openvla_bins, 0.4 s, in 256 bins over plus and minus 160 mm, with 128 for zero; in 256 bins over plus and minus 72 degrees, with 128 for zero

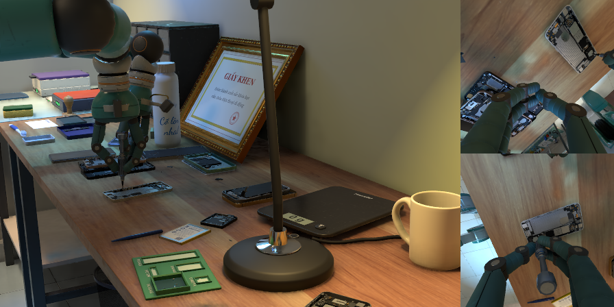R -217 21 1245, 3 97 24, 96 -9 26, 3, tips 0 -9 145, 12 9 146, -12 13 146. L -223 0 1384, -18 98 1, -34 -5 -94, 0, tips 0 6 145, 12 -4 146, -12 -3 146. Base. Camera 391, -2 -97 -25

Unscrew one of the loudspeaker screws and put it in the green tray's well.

130 128 130 130 204 148 0 128 128 128 128 128 128 128 128 128 128 128 128 128 128 128 0 128 128 128 128 128 128 128 128 128 128 128 128
